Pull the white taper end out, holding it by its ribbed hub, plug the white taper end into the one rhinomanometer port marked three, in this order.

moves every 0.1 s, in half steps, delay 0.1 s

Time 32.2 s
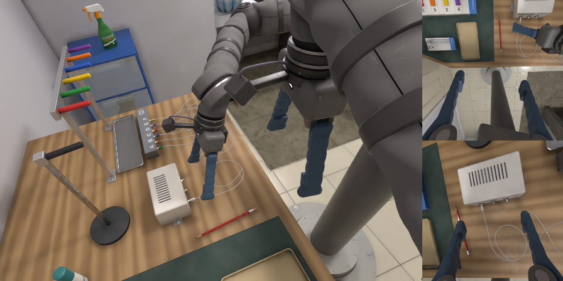C547 R479632337475594478468513594124e519570432 L525580311500600500484500599124e543543234

R499522474500498500460
R495526472500498500460
R495528469499498502460
R494528474499500502460
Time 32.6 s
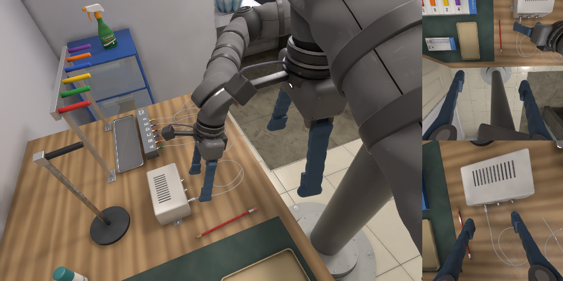C547 R478636333476594478466513593084e518572428 L525580311500600500484500599124e543543234

R493528478499500502460
R492524484500500500460
R491522489500500500473
R490518490
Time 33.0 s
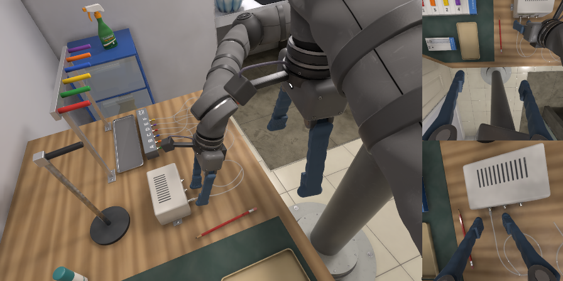C547 R477640329475594477466513593043e518575423 L525580311500600500484500599124e543543235

R490516493
R489510495
R491506496
hold
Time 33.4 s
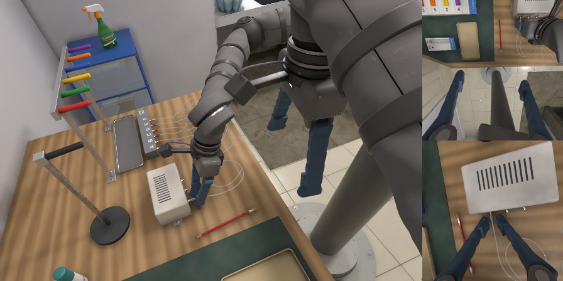C547 R475643328475594477466513593017e519576421 L525580311500600500484500599124e543543234

hold
hold
R500500500500500500483
hold
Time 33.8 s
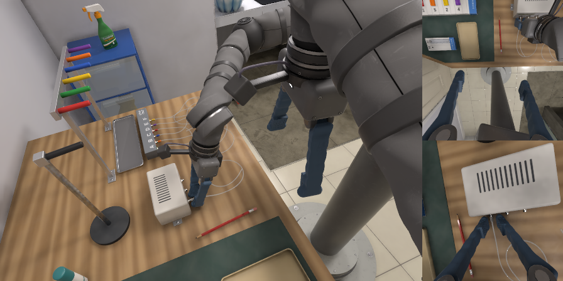C547 R475643327475594477466513593017e519576421 L525580311500600500484500599124e543543234

hold
hold
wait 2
R504500501
R509500501
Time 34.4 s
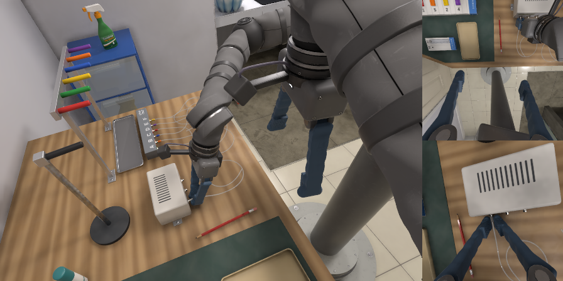C547 R475643327475594477466513593005e519576421 L525580311500600500484500599124e543543234

R512500504
R515500503
R517500504
R515500506
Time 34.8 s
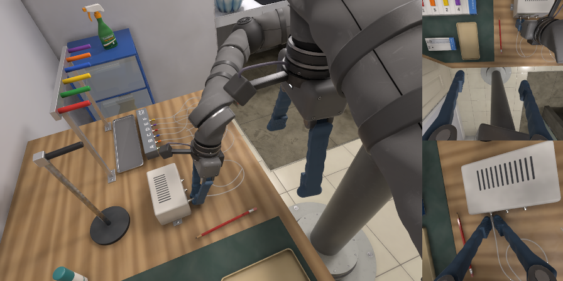C547 R476643328475594477466513593005e519576422 L525580311500600500485500599124e543543234

hold
hold
hold
hold
R500500510
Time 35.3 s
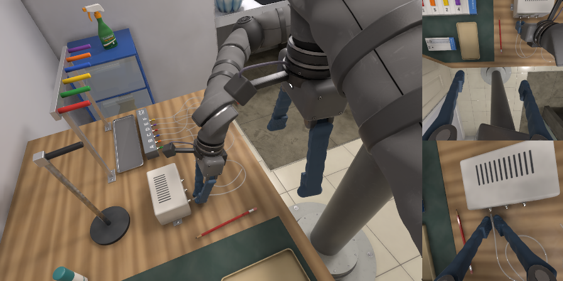C547 R477643328475594477466513593005e519576423 L525580311500600500484500599124e543543234

R499500522
R495500538e505506538
R491500550
R485500558
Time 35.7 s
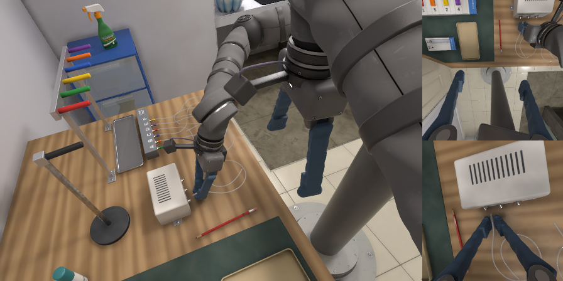C547 R477643334475594477466513593005e519577428 L525580311500600500484500599124e543543234

R484500557
R480500552
R480500545
R481500530
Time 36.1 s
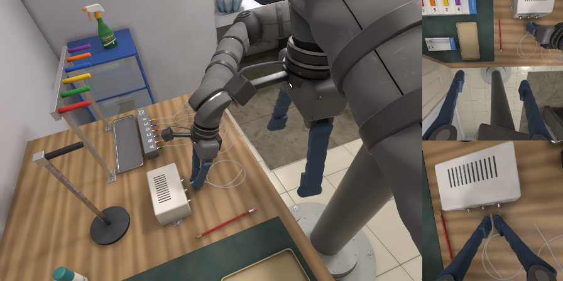C547 R474643342475594477466513593005e520577434 L525580311500600500484500599124e543543234

R483500517
R487500505
R490500500
hold
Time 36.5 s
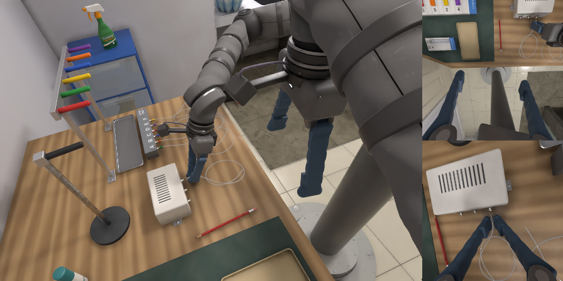C547 R472643345475594477466514593005e520576436 L525580311500600500484500599124e543543234

hold
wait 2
R498500499
R496498499
R494498498
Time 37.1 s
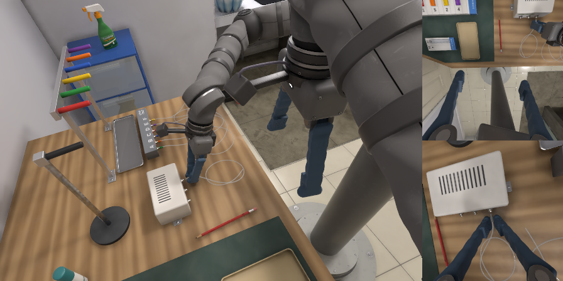C547 R471643345475594477466513593005e520576436 L525580311500600500484500599124e543543234

R492498497
R492500497
R490500497
R488500496
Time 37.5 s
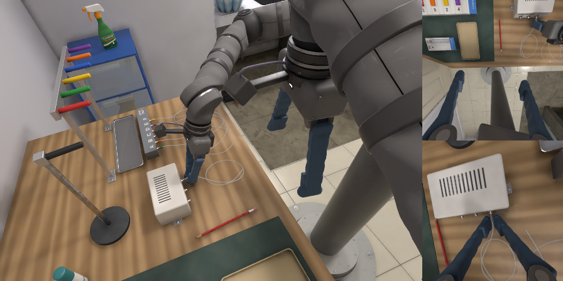C547 R470643344476594477466514593005e520576435 L525580311500600500484500599124e543543234

R485500497
R483498496
R481498496
R482498497499500502500
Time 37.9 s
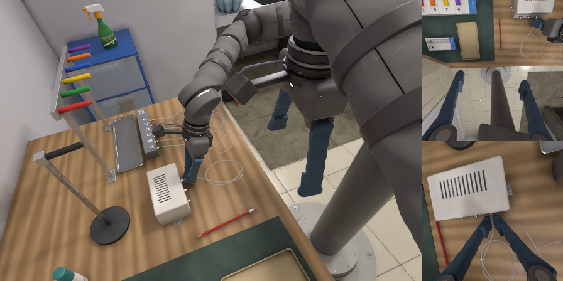C547 R469643344476594478466514593005e520576434 L525580311500600500485500599124e543543234

R487498498
hold
hold
R493500500
R497500500
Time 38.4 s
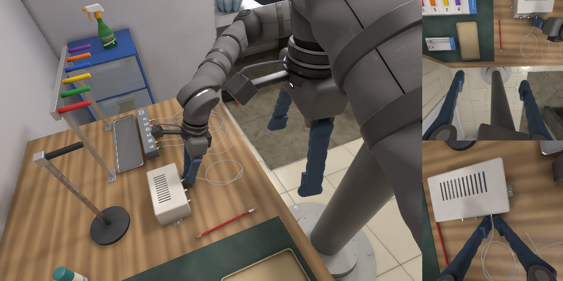C547 R469643344476594477466514593005e520576434 L525580311500600500484500599124e543543234

R500500500
R502500501
hold
hold
hold
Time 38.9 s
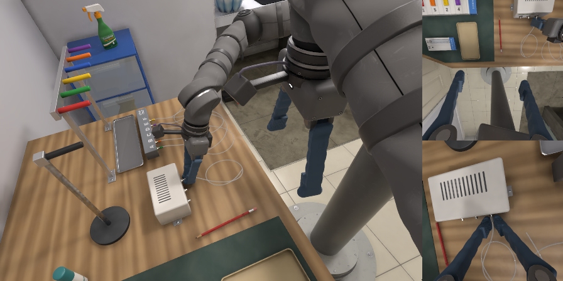C547 R469643344475594477466514593005e520576434 L525580311500600500484500599124e543543234

R503500500500500500515
hold
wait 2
R502500501
hold
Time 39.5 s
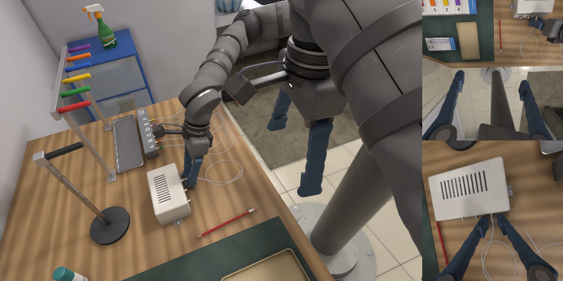C547 R469643344475594477466514593021e520576434 L525580311500600500485500599124e543543235

R500494503
R502484504
R505468506e500488510
R510450510
R516434516
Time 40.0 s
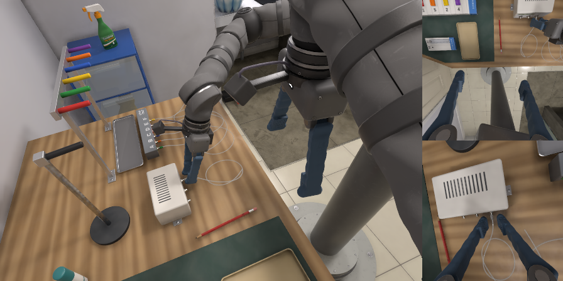C547 R470640344475594477466514593021e520575435 L525580311500600500484500599124e543543234

R524420522
R529414525
R533418523
R528432520
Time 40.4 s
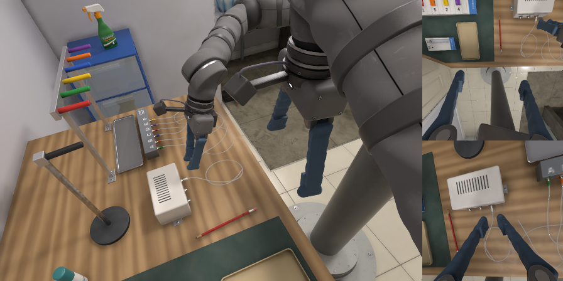C547 R474625349475594477466514593021e520566442 L525580311500600500484500599124e543543234

R521452515
R513472509
R507488505
hold
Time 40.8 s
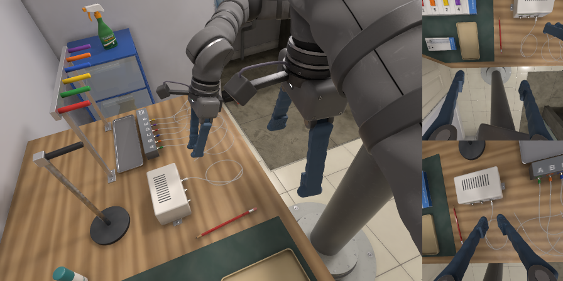C547 R477619350475594477466514593021e521562444 L525580311500600500484500599124e543543234

hold
hold
hold
hold
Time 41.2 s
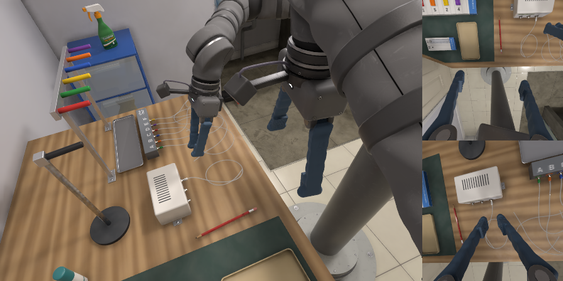C547 R477619351475594477466514593021e521561444 L525580311500600500484500599124e543543234

hold
hold
hold
hold
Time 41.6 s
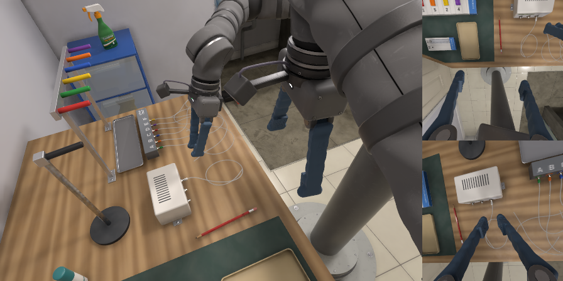C547 R477619351475594477466514593021e521561444 L525580311500600500484500599124e543543234

done
